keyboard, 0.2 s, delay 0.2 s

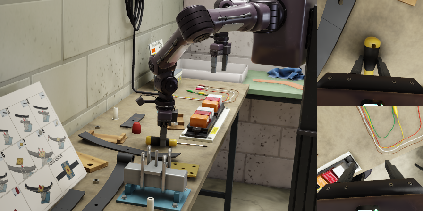R 299 442 2392, 1 100 0, 62 0 79, 79. L 43 592 1765, 0 100 0, -1 0 100, 35. Base. Camera 609, 1 25 97, 100 -5 0

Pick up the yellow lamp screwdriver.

L> r6 x7
